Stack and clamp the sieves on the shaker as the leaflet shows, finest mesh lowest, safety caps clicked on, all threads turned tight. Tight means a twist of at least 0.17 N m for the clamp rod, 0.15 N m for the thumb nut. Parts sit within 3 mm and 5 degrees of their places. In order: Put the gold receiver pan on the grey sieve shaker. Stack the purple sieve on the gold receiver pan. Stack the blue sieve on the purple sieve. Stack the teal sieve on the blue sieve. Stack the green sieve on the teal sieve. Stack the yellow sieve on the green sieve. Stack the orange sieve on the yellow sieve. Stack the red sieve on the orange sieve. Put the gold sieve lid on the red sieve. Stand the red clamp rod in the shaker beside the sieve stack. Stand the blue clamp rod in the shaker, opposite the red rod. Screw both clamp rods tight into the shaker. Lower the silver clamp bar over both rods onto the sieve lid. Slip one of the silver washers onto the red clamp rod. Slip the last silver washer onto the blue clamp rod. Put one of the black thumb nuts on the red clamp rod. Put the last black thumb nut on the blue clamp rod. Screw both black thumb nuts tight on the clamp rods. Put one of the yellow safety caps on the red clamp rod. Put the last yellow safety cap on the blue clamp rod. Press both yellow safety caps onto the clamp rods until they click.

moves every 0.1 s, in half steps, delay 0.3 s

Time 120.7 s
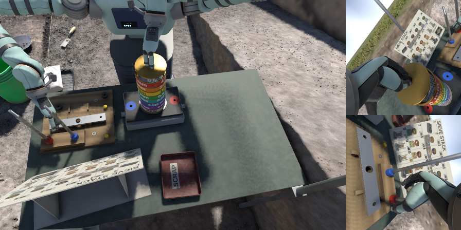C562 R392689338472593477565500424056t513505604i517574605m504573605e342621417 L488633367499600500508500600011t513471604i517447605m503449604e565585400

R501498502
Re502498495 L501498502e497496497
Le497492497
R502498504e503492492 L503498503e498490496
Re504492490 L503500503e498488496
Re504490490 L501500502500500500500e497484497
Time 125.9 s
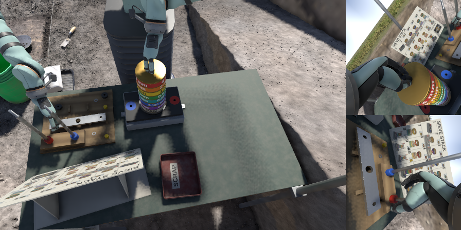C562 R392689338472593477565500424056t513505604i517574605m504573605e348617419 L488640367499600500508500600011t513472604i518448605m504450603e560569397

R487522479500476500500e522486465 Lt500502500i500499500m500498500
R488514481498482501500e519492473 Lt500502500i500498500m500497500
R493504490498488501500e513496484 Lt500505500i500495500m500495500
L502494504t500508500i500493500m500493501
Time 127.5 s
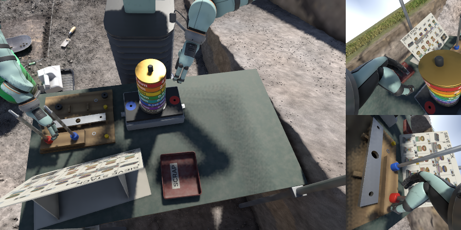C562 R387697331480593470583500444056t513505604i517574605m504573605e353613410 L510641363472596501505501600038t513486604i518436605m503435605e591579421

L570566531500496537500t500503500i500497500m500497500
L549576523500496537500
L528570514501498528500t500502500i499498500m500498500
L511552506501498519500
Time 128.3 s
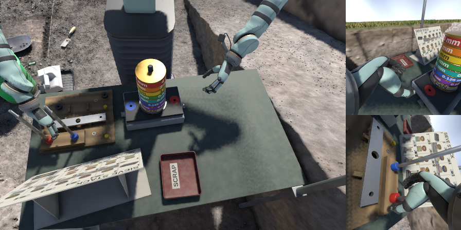C562 R387697331480593470583500444056t513505604i517574605m504573605e353613410 L539665372432573500500500600049t512491604i518430605m503430605e602591443

hold
hold
L498496501
L496496500
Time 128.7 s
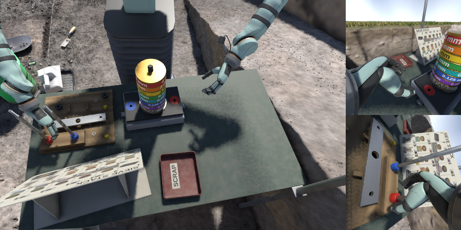C562 R387697331480593470583500444056t513505604i517574605m504573605e353613410 L539667372429571499499500600050t512491604i518429605m503430605e602592444

hold
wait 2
R499504498t500503500i500497500m500499500
R500512494t500508500i500494500m500497500
R499516492t500502500i500498500m500499500 L499498503
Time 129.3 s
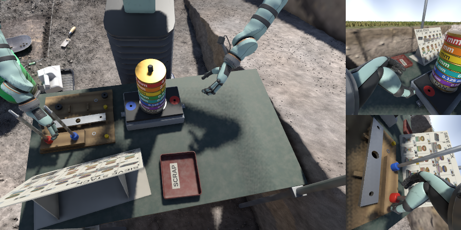C562 R387697331480593470583500444056t513505604i517574605m504573605e353613410 L539667371429571499499501600050t512491604i518429605m503430605e602593443

R498516490t501509500i500494500m500496500
R495516489t500501500i500498500m500498500
R493514490t500503500i500497500
R491512489t500511498i500492499m500495499
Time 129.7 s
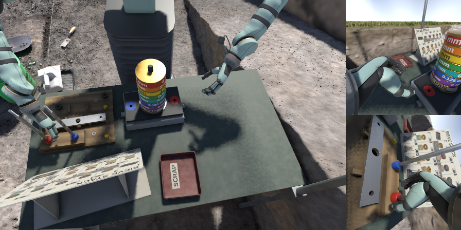C562 R387700329480593470583500444048t513510605i517570605m504571605e354617410 L539667371429571499499500600050t512491604i518429605m503430605e602593443

R492510491t500499500i501500500m500499500
R496504495t500508499i500494500m500496500
Rt500495501i500503501m500499501
Rm500499500
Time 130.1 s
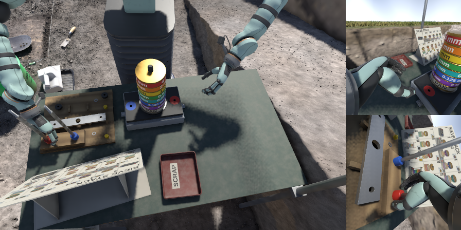C562 R386704326480593470583500444039t513515604i517565605m504568605e357622409 L539667372429571499499500600050t512491604i518429605m503430605e602593443

Rt500501500i500498500m500498500
Rt500509500i500490500m500492500
Rt500512500i500487500m500488500
Rt500510500i500492500m500488500
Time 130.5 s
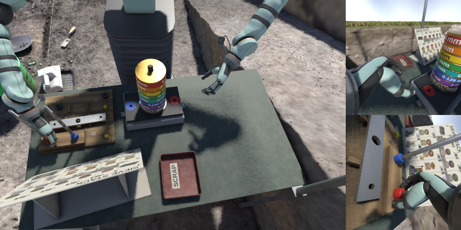C562 R385705325480593470583500444035t513517604i518563605m504566605e358624409 L539667372429571499499500600050t512491604i518429605m503430605e602593443

Rt500504499i500496499m500500499
Rt501514495i499490496m500501498
Rt502523491i499484494m500497497
Rt503525490i499483494m500495498
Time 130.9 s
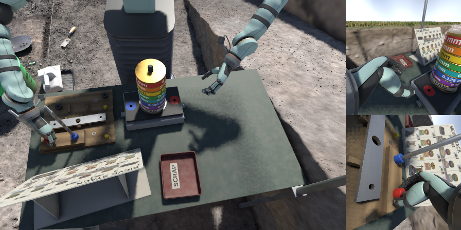C562 R385705325480593470583500444023t513521605i518557606m504555606e358624409 L539667372429571499499501600050t512491604i518429605m503430605e602593443

Rt503525490i499481493m500493498
Rt503524491
Rm500494498
hold
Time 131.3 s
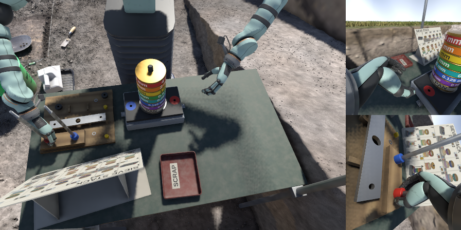C562 R385705325480593470583500444021t513523604i518557606m503556604e358624409 L539667371429571499499500600050t512491604i518429605m503430605e602593443

hold
R499478503
R503460507
R516452523
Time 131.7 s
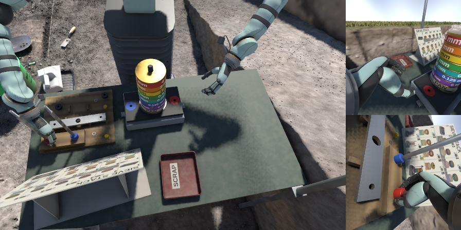C562 R385705325480593470583500444021t513523604i517557605m503555604e358624409 L539667372429571499499500600050t512491604i518429605m503430605e602593443

R532454545
R548462567502498499500e473456518
R560470581e468496542
R564472584500498500500
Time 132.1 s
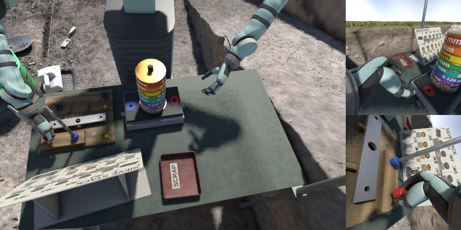C562 R386700326480593470582500443021t513523604i517557605m503555604e355617410 L539667371429571499499500600050t512491604i518429605m503430605e602593443

R566474579
R571478574499498498500
R576480568501496497500
R581482563
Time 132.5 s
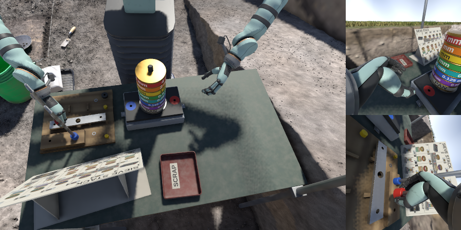C562 R397693341480593471583500444021t513523604i517557605m503555604e348613417 L539667372429571499499500600050t512491604i518429605m503430605e602593443

R584486560
R587490557500498500500
R588490554500496500500
R590490553502496499500
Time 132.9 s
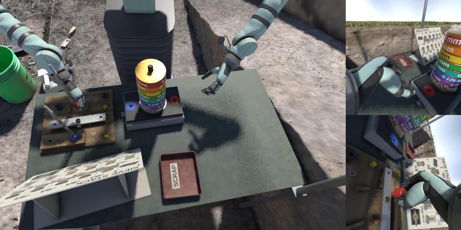C562 R415688358481594470584500446021t513523604i517557605m503555604e347619422 L539667372429571499499500600050t512491604i518429605m503430605e602593443

R591490551
R590490549500496500500
R591492551e566554472
R590492549e573554473
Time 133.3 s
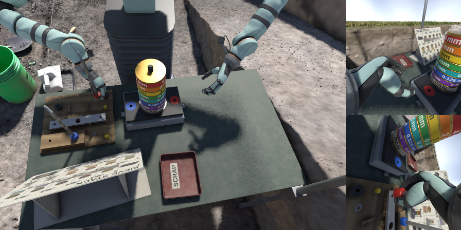C562 R434687370482594470585500448021t513523604i517557605m503555604e354631419 L539667372429571499499500600050t512491604i518429605m503430605e602593443

R591492546501498497500
R594490543
R595490540500502500500
R596492537500508500500
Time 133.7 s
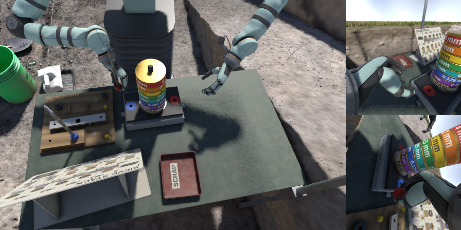C562 R454686380482594470586500449021t513523604i517557605m503555604e368643413 L539667372429571499499500600050t512491604i518429605m503430605e602593443

R596492533500512500500e616542503
R600492525500514500500e618528502
R599490514499516498500t502524491e617512500
R595492494499516498500e610498497
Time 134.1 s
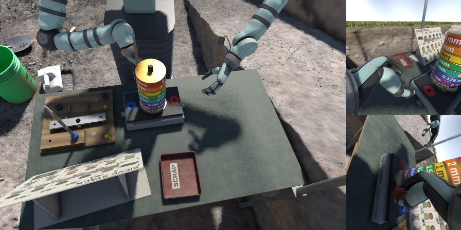C562 R475685389482594471585500447021t513523604i517557605m503555604e390655412 L539667372429571499499500600050t512491604i518429605m503430605e602593443

R587494470499518498500e601486492
R570494440499518498500e579472482
R551496420499516498500e558452462
R533500423499512498500e536438448
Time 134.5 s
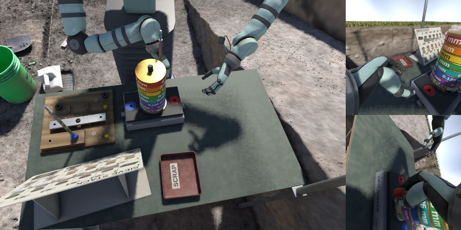C562 R497684391478594473578500437021t512523604i517557605m503555604e416659412 L539667372429571499499500600050t512491604i518429605m503430605e602593443

R521506437498510496500e526438448
R510516463498506496500e513454464
R500520485e504480483
R496512495e500494496
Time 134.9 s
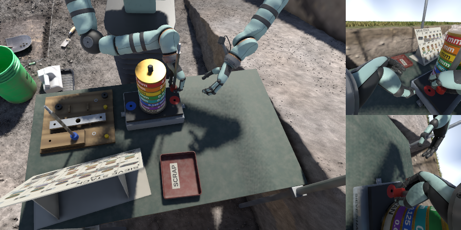C562 R510684377474594476569501428021t512523604i517557605m503555604e430650405 L539667371429571499499500600050t512491604i518429605m503430605e602593443

Re501498497
hold
hold
hold
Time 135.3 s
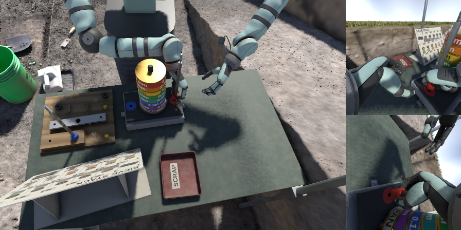C562 R512689372475594476567499426021t512523604i517557605m503555604e432644401 L539667371429571499499500600050t512491604i518429605m503430605e602593443

hold
hold
hold
R496496502
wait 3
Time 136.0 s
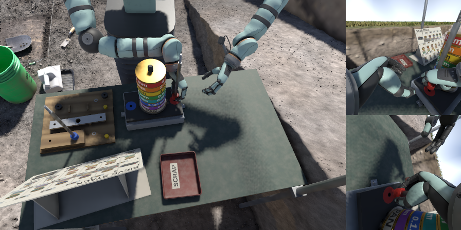C562 R512689372475594476568499426021t512523604i517557605m503555604e432644401 L539667372429571499499500600050t512491604i518429605m503430605e602593443

R498500505
R496506506
R498508505
R497506503
R498502501
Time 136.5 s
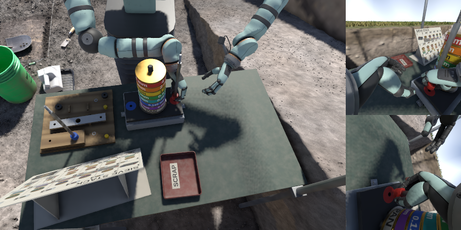C562 R512689372475594476568499426021t512523604i517557605m503555604e432644401 L539667371429571499499500600050t512491604i518429605m503430605e602593443

R498498501
hold
hold
R498500501
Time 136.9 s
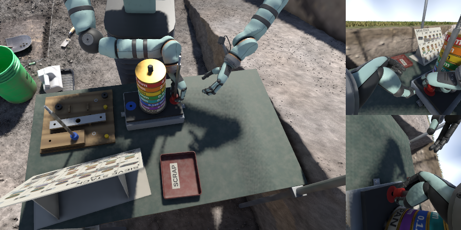C562 R511691372475594476568499426021t512523604i517557605m503555604e431645401 L539667372429571499499500600050t512491604i518429605m503430605e602593443

R498502501
R497504503
R497504503
hold
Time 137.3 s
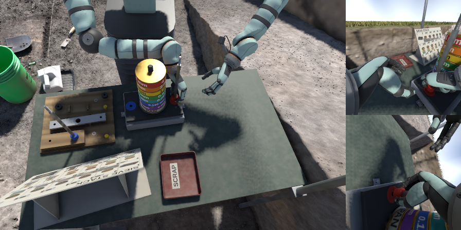C562 R511692372475594476568499426021t512523604i517557605m503555604e432645401 L539667372429571499499500600050t512491604i518429605m503430605e602593443

R498498501
hold
hold
R499496503
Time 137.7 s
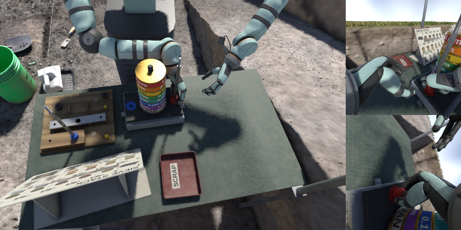C562 R511693372475594476568499426021t512523604i517557605m503555604e431645402 L539667371429571499499500600050t512491604i518429605m503430605e602593443

R499498503500504500500
R499498503500516500500e518494501
R498498501500530500500e531488502
R500498500500536500500e537486506
R500498500500534500500t502518494i500485495m501496499e537486506
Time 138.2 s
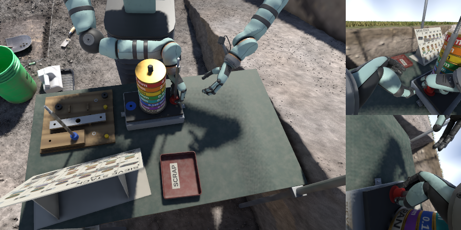C562 R511694372475594477567499426021t512523604i517557605m503555604e432646402 L539667371429571499499500600050t512491604i518429605m503430605e602593443

R498498501500520500500t501507499i500495499m500499500
Rt501500500i500501500m500501500
Rt501499500i500502500m500501500
Rt501499500i500502500m500502500
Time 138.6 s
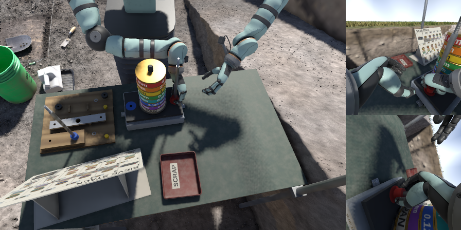C562 R512694372470594483547499412021t511523604i517557605m503555604e439643403 L539667372429571499499501600050t512491604i518429605m503430605e602593443

Rt501498500i500502500m500503500
Rt501494500i500505500m500506500
Rt501492500i500507500m500507501
Ri500505500
hold
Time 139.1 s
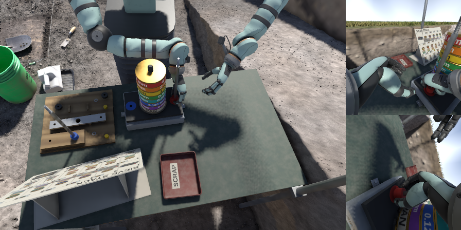C562 R511694372470594484545499411026t511520604i517560605m503558604e439643403 L539667372429571499499500600050t512491604i518429605m503430605e602593443

Rt500499500
hold
R502494504m500501500
R515486511e521484498
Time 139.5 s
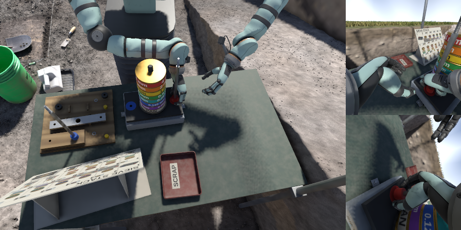C562 R511694372470594484545499411040t512513604i517566605m503565605e439643403 L539667372429571499499500600050t512491604i518429605m503430605e602593443

R527478519t500499500e534470494
R528470531500496500500e531464491
R519468546500490500500i500501500m501501500e517462484
R487472562500480500500e483466466
R453480574500470500500m500501500e449482461
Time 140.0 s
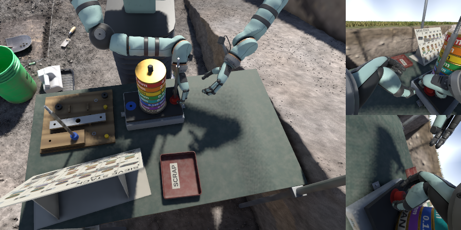C562 R515692374470594484545499411041t512513604i517566605m503566605e443640402 L539667371429571499499500600050t512491604i518429605m503430605e602593443

R432484575502466499500m500501500e431496466
R423486565503464501500t500499500i500501500m500501500
R415490547501464502500m500501500
R409492526501464502500t500498500i500502500m500501500 L496500502
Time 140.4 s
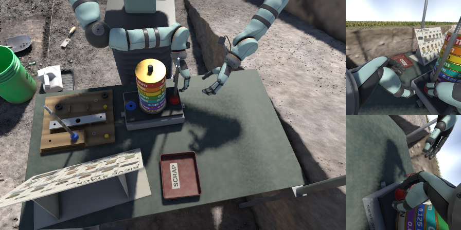C562 R513687386472594479558499418042t512512604i517567605m504567605e439634396 L539667372429571499499500600050t512491604i518429605m503430605e602593443

R401496503503464503500m500501500e390460466 L481514501
R394498486503464501500m500501500e380446473 L464530502
R401498477500472500500e383446484 L447548503
R410500473501484497500m500501500e395454499 L436558503500500500500
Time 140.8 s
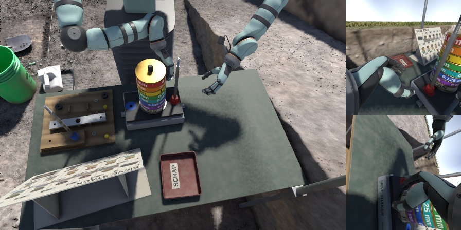C562 R496685396479594473578499437044t512511604i517568605m504568605e420632390 L539667372429571499499500600050t512491604i518429605m503430605e602593443

R422502470504506494500 L446552501
R430502469504524490500t501499500i500501500m500501500 L460536502
R434502467503532488500 L477518503
R433504465503536486500m500501500
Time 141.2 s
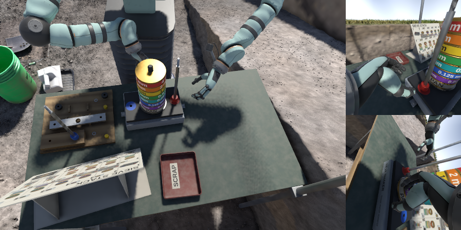C562 R475685391486594470589499454046t512510604i517569605m504569605e395621386 L528678372429571500500500600050t512491604i518429605m503430605e602614445

R432504463503536486500t500499500e439496530
R432504462503534488500i500501500m500501500
R433504459503534488500
R433504459503534486500t500499500m500501500
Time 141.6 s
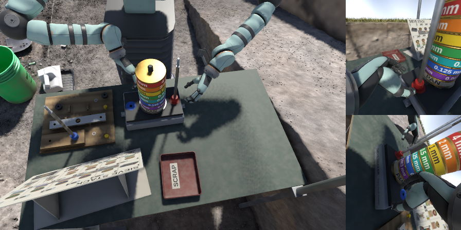C562 R461686384489596476576493436047t513510604i517569605m504569605e379621392 L523683372429571500500500600050t512491604i518429605m503430605e599624445

R431504460503534486500e455488532
R431504460503534486500t500499500i500501500e460486530
R433504461503534486500e464488528
R433504461503534488500t500499500m500501500e470488526
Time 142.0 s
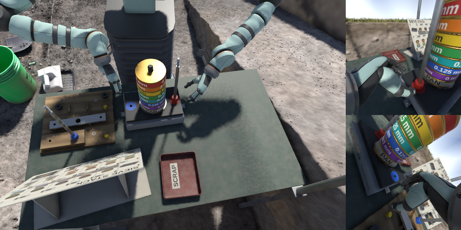C562 R446688375493598481556488418049t513509605i517570605m504570605e366619399 L523683371429571500500500600050t512491604i518429605m503430605e599624445

R433504461503534488500e472490527
R433504459503536486500t500499500i500501500m500501500e476492525
R432506462503536486500t500499500e479492522
R432504462503534488500t500499500m500501500e482492519
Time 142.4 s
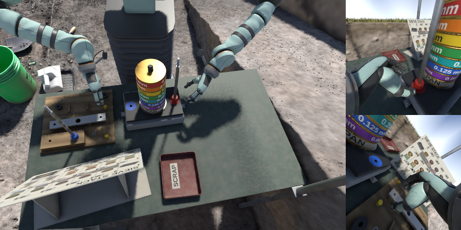C562 R432689366499599485532486406050t513508605i517571605m504571605e358616405 L523683371429571500500500600050t512491604i518429605m503430605e599624445

R433504461503534488500e485492515
R433504461501534487500t500499500i500501500e488492512
R433504461501534487500
R437504459503534488500t500499500i500501500m500501500
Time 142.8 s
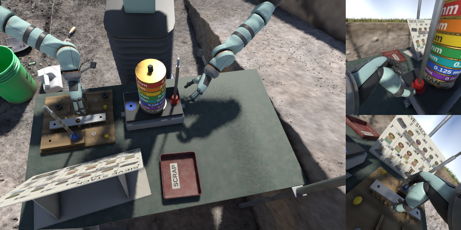C562 R417691357506599487504487401052t513507605i517571605m503572605e353614411 L523683372429571500500500600050t512491604i518429605m503430605e599624445

R451506460503534488500t500499500
R467508462503534486500t500499500i500501500m500501500
R493510462503534486500t500499500
R516512461503534488500t500499500
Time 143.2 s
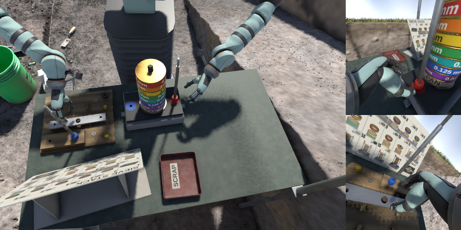C562 R403692347513598487477491403053t513507605i517572605m503572605e350612413 L523683371429571500500500600050t512491604i518429605m503430605e599624445

R532512467502530490500
R535508474501522491500
R522504486500512496500
hold
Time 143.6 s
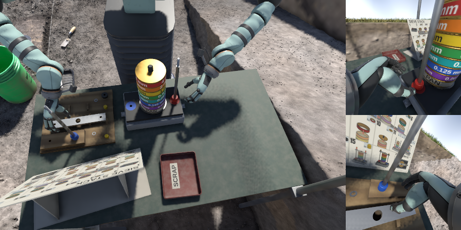C562 R401695338520597486452497412055t513506605i517573605m503573605e355617409 L523683371429571500500500600050t512491604i518429605m503430605e599624445

hold
hold
hold
L498498501
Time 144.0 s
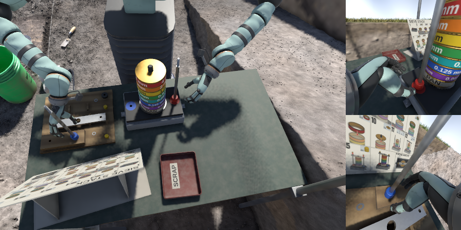C562 R406697334522596485443500418055t513506605i517573605m503573605e360621406 L523683371429571500500500600050t512491604i518429605m503430605e599624446

R503498501
hold
hold
hold
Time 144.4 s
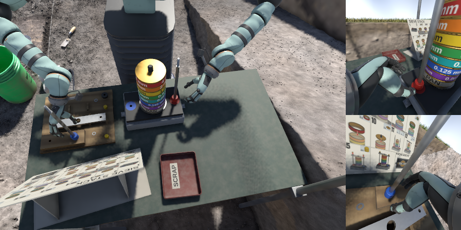C562 R406697335522596484443500418055t513506605i517573605m503573605e360621406 L523683371429571500500500600050t512491604i518429605m503430605e599624445

R501504497t500502500i500499500m500499500e508500492
R503512492499500498500t500509500i500495500m500497500e513504490
R505514491t500503500i500497500
R505514491t500507500i500496500m500497500
R507516491t500501500i500498500
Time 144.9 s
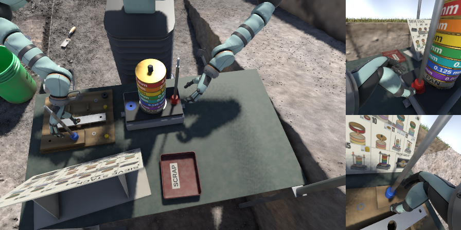C562 R406698334523596484443500418055t513506605i517573605m503573605e360621405 L523683371429571500500500600050t512491604i518429605m503430605e599624445

R509514492t500503500i500498500
R512512493t501511498i500492499m500495499
R510510493t500500499i500499500m500499500
Rt500508499i500494500m500496500
